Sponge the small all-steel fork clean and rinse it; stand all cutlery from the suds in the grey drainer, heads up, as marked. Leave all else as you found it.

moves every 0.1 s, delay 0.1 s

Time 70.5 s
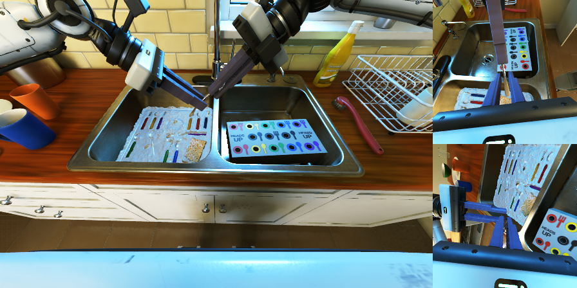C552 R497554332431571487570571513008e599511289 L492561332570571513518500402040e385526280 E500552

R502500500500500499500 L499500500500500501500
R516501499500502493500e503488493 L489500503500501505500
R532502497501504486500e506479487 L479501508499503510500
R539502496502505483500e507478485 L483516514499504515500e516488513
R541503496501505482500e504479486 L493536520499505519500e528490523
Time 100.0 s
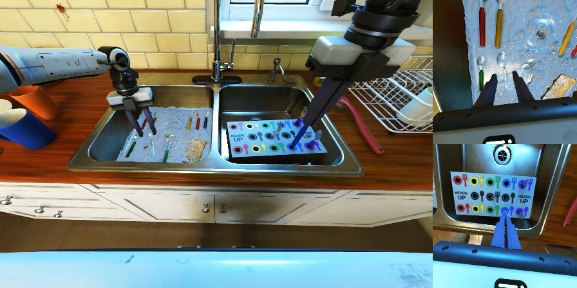C552 R559564316500600500600500497004e615496266 L431610348504599483597500524040e401524292 E500552

hold
hold
hold
R500503500 L500507499500500500476
R501507499 L501514498500499500500
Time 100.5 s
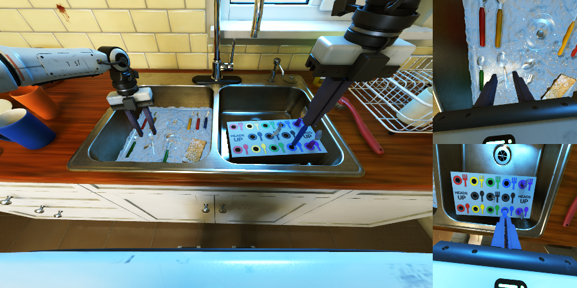C552 R559564316500600500600500497004e615496266 L431610348504599484597500524040e400525292 E500552

R501512499 L501516498
R500515500 L501514498500499500500
R500522500e500503503 L500512498
R500528500 L500510498
R500525500 L501509499
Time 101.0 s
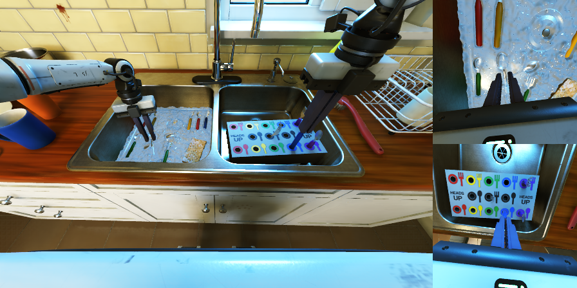C552 R559574316500600500600500497004e616499268 L432618347504599483597500525016e400528292 E500552

R500519500 L501509499
R500510500 L500505499
hold
hold
hold
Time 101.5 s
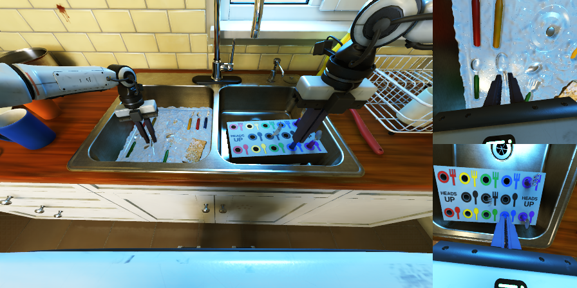C552 R559581316500600500600500497004e616501269 L432621346504599483597500525016e400529292 E500552

hold
hold
hold
R500500500500500500522 L500500500500500500484
hold
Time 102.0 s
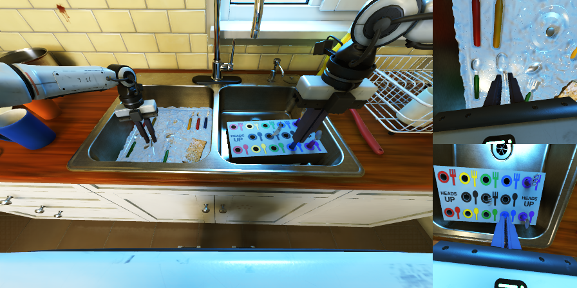C552 R559580316500600500600500497004e616501269 L432621346504599483597500525016e400529292 E500552

hold
hold
hold
hold
R500493500 L501492501500501500500
